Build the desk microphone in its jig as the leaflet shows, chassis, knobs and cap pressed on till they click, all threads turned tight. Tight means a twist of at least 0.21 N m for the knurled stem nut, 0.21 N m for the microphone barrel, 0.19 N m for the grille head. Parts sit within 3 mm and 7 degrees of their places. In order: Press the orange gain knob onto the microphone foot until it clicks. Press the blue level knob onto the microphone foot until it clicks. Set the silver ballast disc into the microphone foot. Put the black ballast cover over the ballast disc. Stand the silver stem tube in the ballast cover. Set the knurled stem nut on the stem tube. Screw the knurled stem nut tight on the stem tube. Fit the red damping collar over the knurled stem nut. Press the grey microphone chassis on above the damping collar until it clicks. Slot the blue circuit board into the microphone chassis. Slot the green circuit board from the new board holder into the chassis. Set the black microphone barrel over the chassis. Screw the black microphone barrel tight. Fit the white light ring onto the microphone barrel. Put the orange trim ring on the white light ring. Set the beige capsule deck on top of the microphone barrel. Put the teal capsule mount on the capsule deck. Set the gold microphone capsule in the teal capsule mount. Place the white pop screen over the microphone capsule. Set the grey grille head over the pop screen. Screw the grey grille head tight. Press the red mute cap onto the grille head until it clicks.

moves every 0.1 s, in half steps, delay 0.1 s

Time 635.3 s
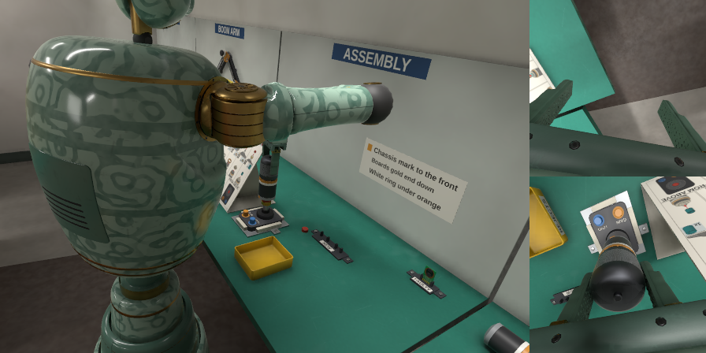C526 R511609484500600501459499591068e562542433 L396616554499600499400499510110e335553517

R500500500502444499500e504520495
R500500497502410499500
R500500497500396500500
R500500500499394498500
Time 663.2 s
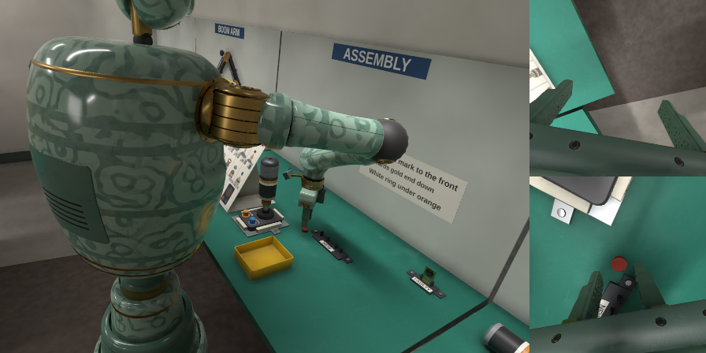C526 R544648473500600500535500594040e567557415 L396616554499600499400499510110e335553517

R501516502
R501530504503500500500
R500534503
R500530500
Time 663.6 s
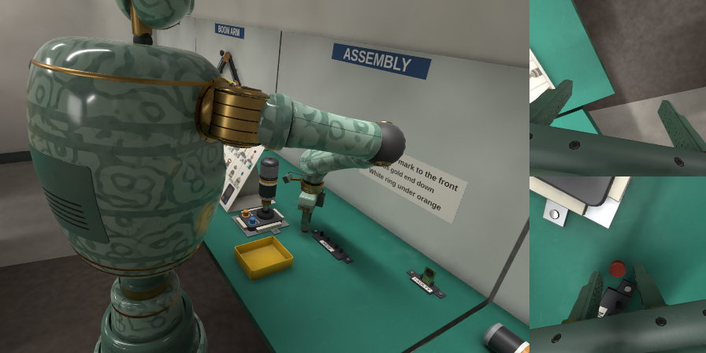C526 R544654473500600501535499594040e566560416 L396616554499600499400499510110e335553517

hold
R500504500500500500470
hold
hold
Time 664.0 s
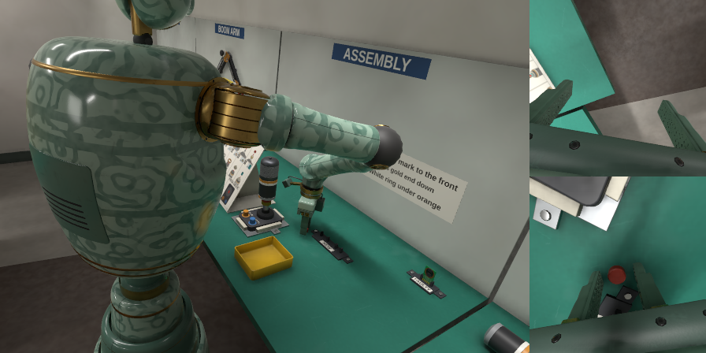C526 R544656473500600501535499593021e566561416 L396616554499600499400499510110e335553517

hold
R499496498
R500478500
R501456502500498500500
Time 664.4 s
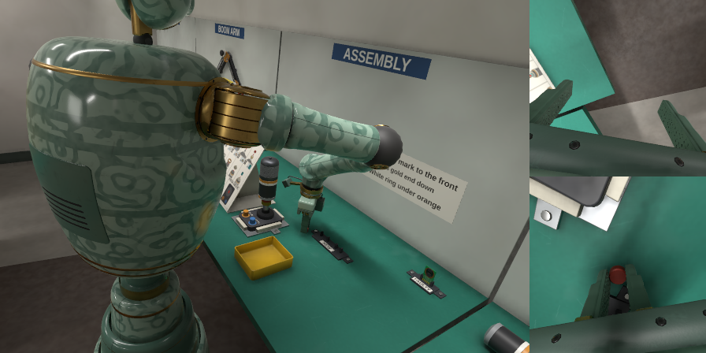C526 R544654473500600501535499594021e566560416 L396616554499600499400499510110e335553517

R507442510500490500500
R513432518500482500500
R516416528500476500500
R518404537500472500500
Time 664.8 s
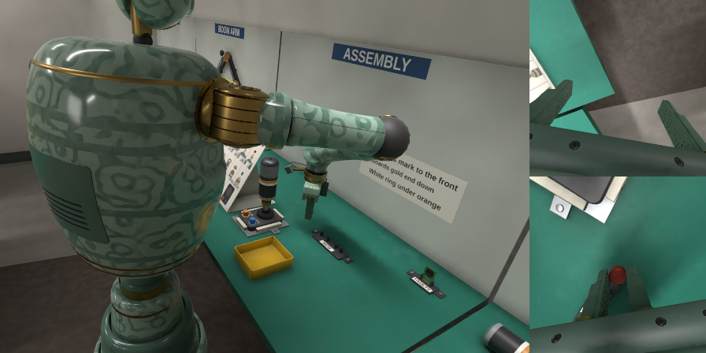C526 R548636478500600502521498598021e568553414 L396616554499600499400499510110e335553517

R513398540498470501500
R509394541498466501500
R506394541499462498500
R503394540499462498500
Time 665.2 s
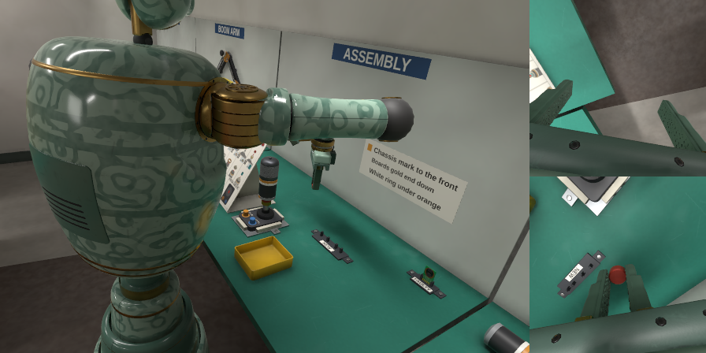C526 R550613487500600501494499600021e567543418 L396616554499600499400499510110e335553517

R500394540500462500500
R496396538500462500500
R489394531500460500500
R477402520500460500500
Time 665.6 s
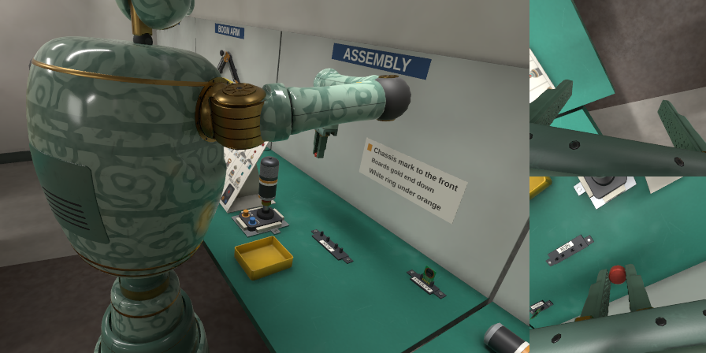C526 R548589495500600501464499593021e565533423 L396616554499600499400499510110e335553517

R448444492500464500500
R419488466500468500500
R405518457500466500500
R400532461498464501500
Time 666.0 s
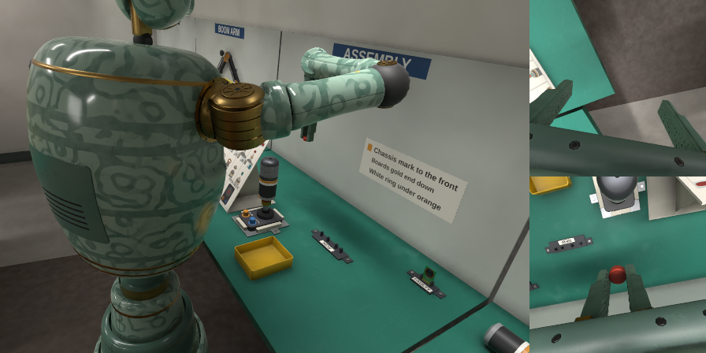C526 R530587489501600501441499581021e564530424 L396616554499600499400499510110e335553517

R402536467498466501500
R412532474501470502500
R431526479500476503500
R455518484498484501500
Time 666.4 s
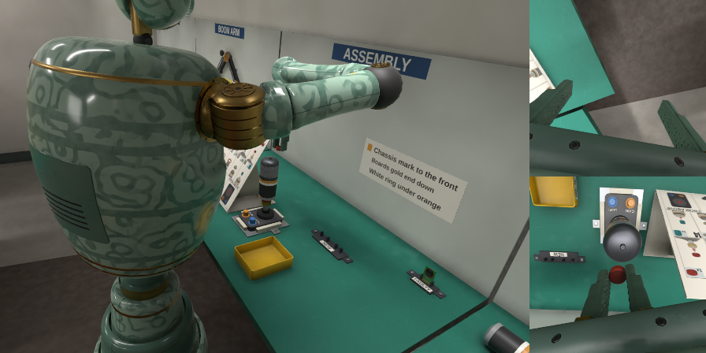C526 R515593484500600501426499567021e562532430 L396616554499600499400499510110e335553517

R477510493
hold
R499500498501500502500
hold
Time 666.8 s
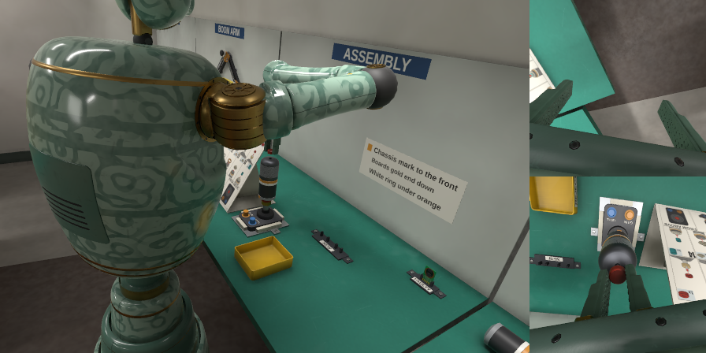C526 R512595483500600501424499565021e562532431 L396616554499600499400499510110e335553517

hold
hold
R499502498
R498506497499500498500
R499510498
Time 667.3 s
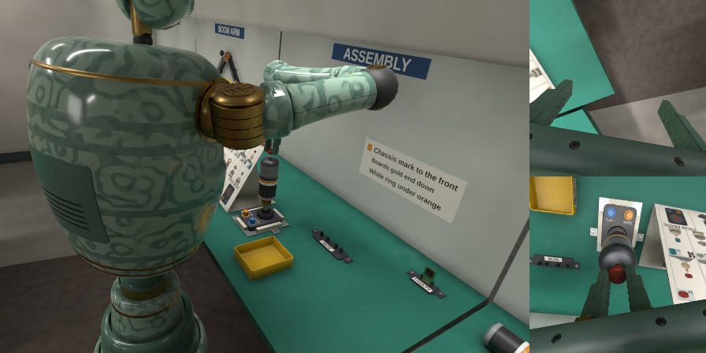C526 R511595483500600501424499565021e562533431 L396616554499600499400499510110e335553517

R500510500
R500510500
R500510497
R499510498
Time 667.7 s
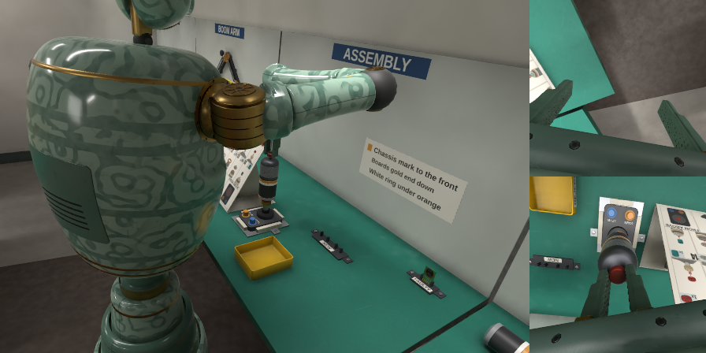C526 R512598483500600500424500565021e562534432 L396616554499600499400499510110e335553517

R499510498
R500506500
hold
hold
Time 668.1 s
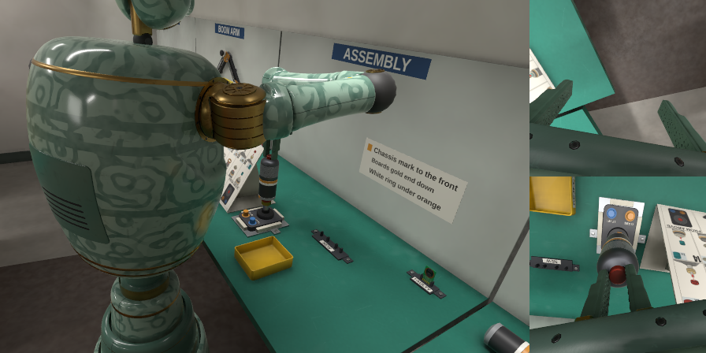C526 R511599483500600500424500565021e562535432 L396616554499600499400499510110e335553517

hold
R502506499
R500510497
R500514497
R502518499
R502524499
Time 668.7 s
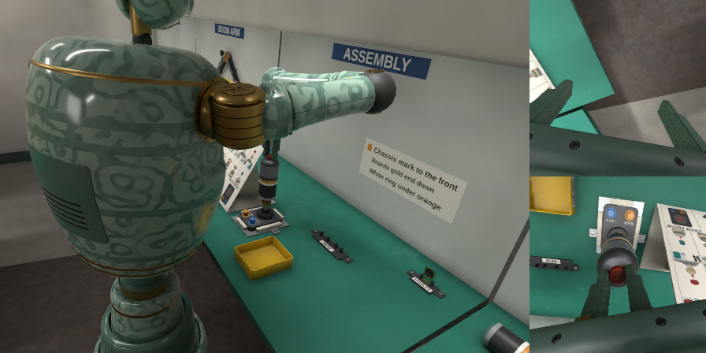C526 R511599483500600501424499565021e562535432 L396616553499600499400499510110e335553517

R502528499
R501500502500500500500
R500496500
R500496500
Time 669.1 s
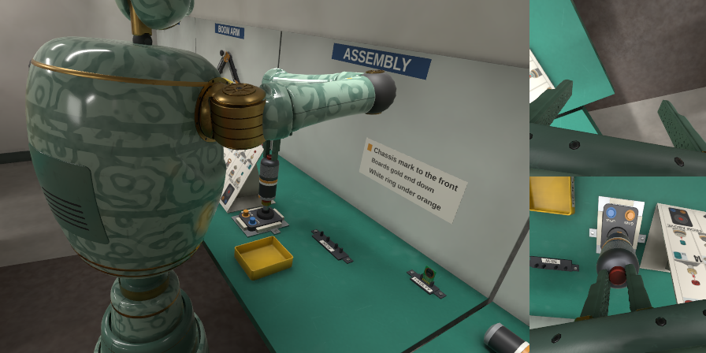C526 R512600483500600501424500565021e562535432 L396616554499600499400499510110e335553517

R499496498500500500500
hold
R500496500
hold
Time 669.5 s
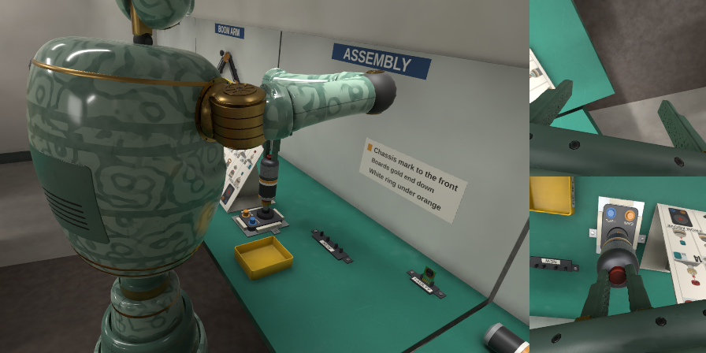C526 R512600483500600501424500565021e562535432 L396616554499600499400499510110e335553517

R499498498
hold
hold
hold
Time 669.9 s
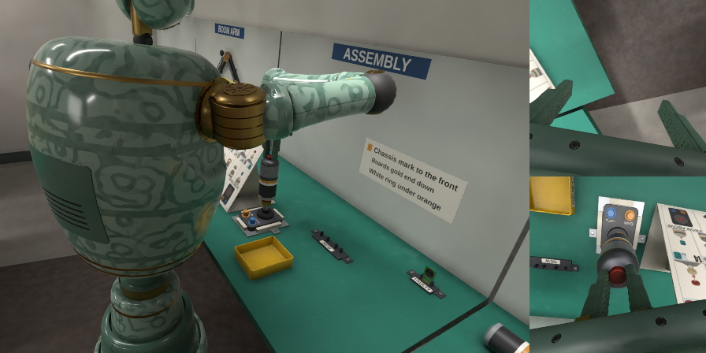C526 R511600483500600501424500565021e562535432 L396616554499600499400499510110e335553517

hold
hold
hold
hold
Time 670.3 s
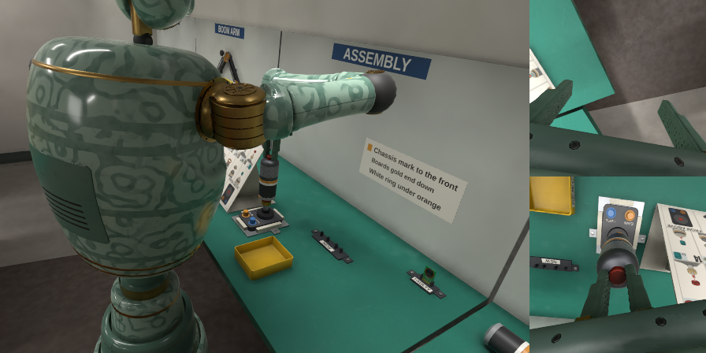C526 R511600483500600501424500565021e562535432 L396616554499600499400499510110e335553517

hold
R499500498500500500519
hold
hold
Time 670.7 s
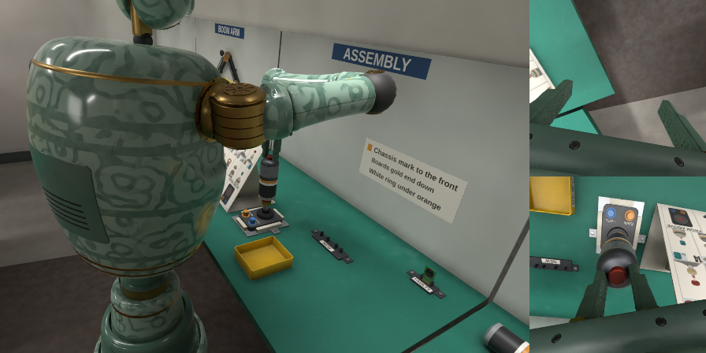C526 R511600483500600501424500565040e562535432 L396616554499600499400499510110e335553517

hold
R500490500
R502470499
R506456491
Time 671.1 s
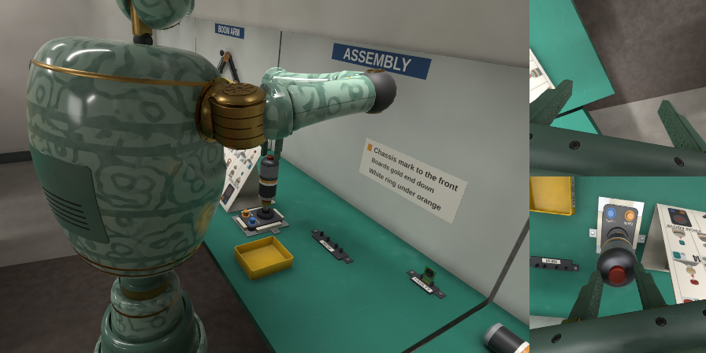C526 R512595483500600501424500565040e562533431 L396616554499600499400499510110e335553517

R516450475
R532454456
R547468436
R555480423
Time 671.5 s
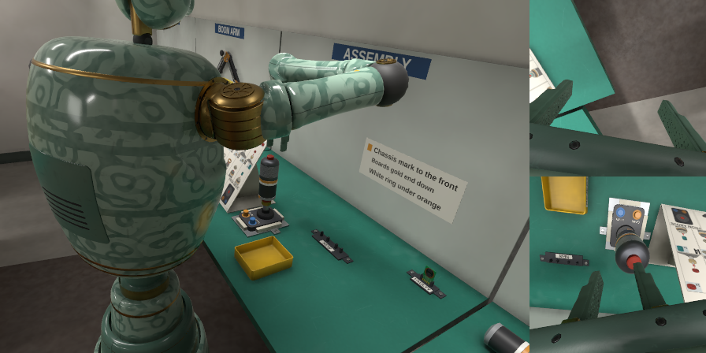C526 R518588474500600501424499565040e565529419 L396616554499600499400499510110e335553517

R553484424
R546488435
R535492453
R523494470
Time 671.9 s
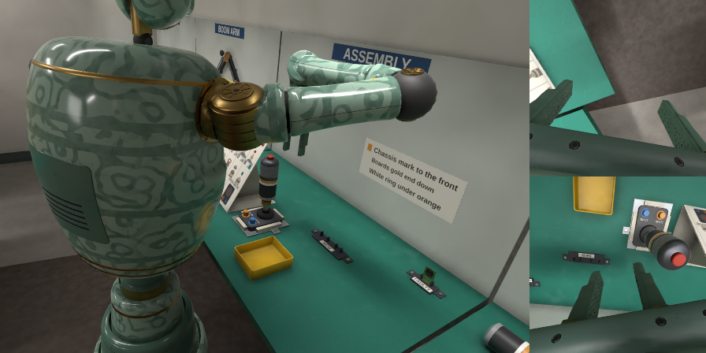C526 R527585460500600502424499565040e568530400 L396616554499600499400499510110e335553517

R511496484
hold
hold
hold
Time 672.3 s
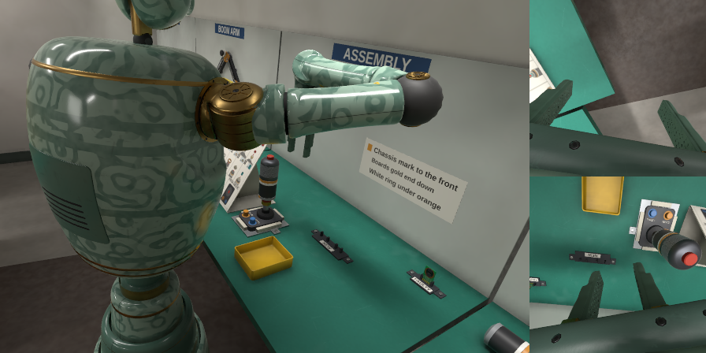C526 R529584458500600501424499565040e569531398 L396616554499600499400499510110e335553517

R500500500
hold
R500502500
hold
hold
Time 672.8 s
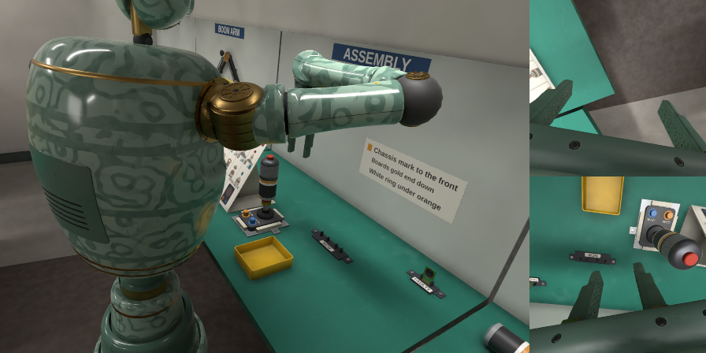C526 R529585459500600501424500565040e569531398 L396616554499600499400499510110e335553517

hold
hold
hold
hold
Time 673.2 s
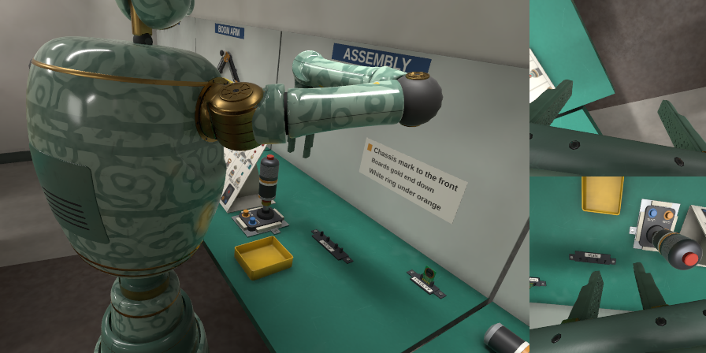C526 R529585459500600501424500565040e569531398 L396616554499600499400499510110e335553517

hold
hold
hold
hold
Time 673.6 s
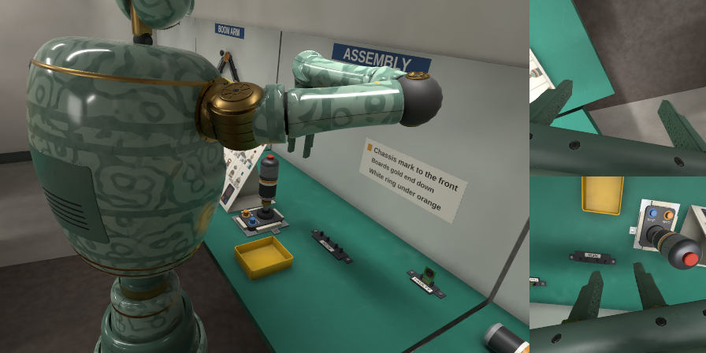C526 R529585459500600501424500565040e569531398 L396616554499600499400499510110e335553517

done
